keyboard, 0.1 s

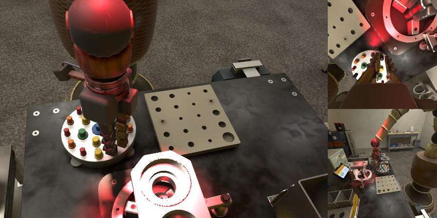R -64 482 308, 0 100 0, -32 0 -95, 15. Base. Camera 547, 6 76 65, 100 -8 0

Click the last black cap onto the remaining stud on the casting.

> z11
